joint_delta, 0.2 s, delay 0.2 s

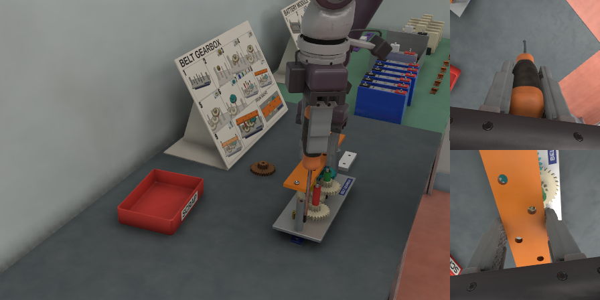R joints -36 37 29 86 -1 26 -53, 394 55 989, 1 0 -100, -100 1 -1, 48. L joints 33 -6 34 105 0 48 -1, 322 356 1181, 0 -1 -100, -53 85 0, 30. Torso joints 858. Base. Camera 127 1055 1541, 38 -79 -47, -90 -45 2

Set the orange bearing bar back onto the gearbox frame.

R488503514511503475508490 L500499500501500500500491 B500500500
